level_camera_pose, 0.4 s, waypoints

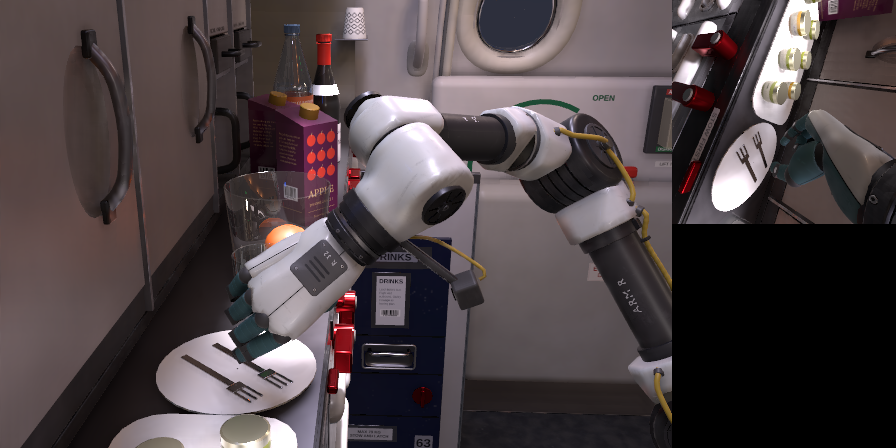R -75 316 573, -51 68 52, -57 19 -80, 18, tips 15 24 125, 15 70 125, 7 44 74, -10 40 66, -21 39 60. Camera 391, 0 33 94, 100 0 0
R481579393449568552443519420018t500500500i500500500m500500500r500500500l500500500

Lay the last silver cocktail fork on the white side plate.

R493565402449568552443519420030t500492500i500508500r500500499
